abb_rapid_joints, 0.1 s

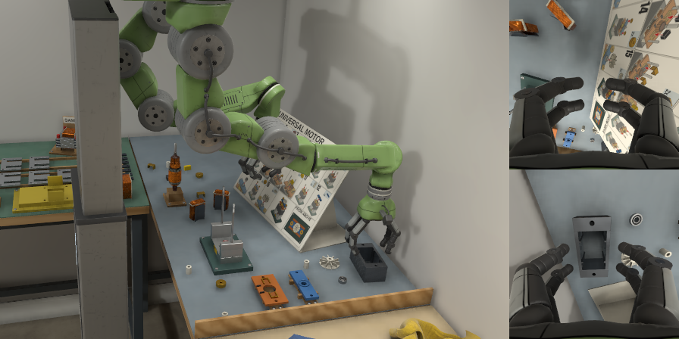R joints -2 4 56 25 148 102 -22, 555 -178 872, 0 0 -100, -99 12 0, 71, tips 18 -44 146, 18 44 147, -18 44 147, -18 -43 147. L joints -12 -41 59 89 128 138 -22, 355 139 941, 0 0 -100, 95 30 0, 28, tips 18 22 130, 18 -22 131, -18 -22 131, -18 22 131. Torso joints 824. Base. Camera -195 -1389 1703, 30 86 -42, 95 -30 7
T_ROB_R: MoveAbsJ [-2.4,3.7,56.1,24.9,148.1,102.2,-22.3], vmax, fine, tool0;
T_ROB_R: g_MoveTo 71.4;
T_ROB_R: Set_thumb [18.5,-43.7,146.2];
T_ROB_R: Set_index [18.4,43.7,146.6];
T_ROB_R: Set_middle [-18.4,43.8,146.6];
T_ROB_R: Set_ring [-18.4,-43.2,146.9];
T_ROB_L: MoveAbsJ [-12.0,-40.7,59.0,89.4,128.0,137.6,-22.5], vmax, fine, tool0;
T_ROB_L: g_MoveTo 27.8;
T_ROB_L: Set_thumb [18.5,21.9,130.5];
T_ROB_L: Set_index [18.4,-21.9,130.7];
T_ROB_L: Set_middle [-18.4,-21.8,130.5];
T_ROB_L: Set_ring [-18.4,21.8,130.9];
Set_torso [823.6];
Set_base [0.0,0.0,0.0];

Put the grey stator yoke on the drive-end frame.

T_ROB_R: MoveAbsJ [-2.1,5.3,52.4,24.8,149.8,98.7,-21.1], vmax, fine, tool0;
T_ROB_R: g_MoveTo 71.9;
T_ROB_R: Set_thumb [18.5,-43.8,146.2];
T_ROB_R: Set_index [18.4,44.0,146.6];
T_ROB_R: Set_middle [-18.4,44.1,146.6];
T_ROB_R: Set_ring [-18.4,-43.6,146.9];
T_ROB_L: MoveAbsJ [-12.0,-40.6,59.0,89.3,128.0,137.6,-22.5], vmax, fine, tool0;
T_ROB_L: g_MoveTo 27.6;
T_ROB_L: Set_thumb [18.4,21.8,130.5];
T_ROB_L: Set_index [18.4,-22.0,130.6];
T_ROB_L: Set_middle [-18.4,-21.9,130.5];
T_ROB_L: Set_ring [-18.4,22.0,130.8];
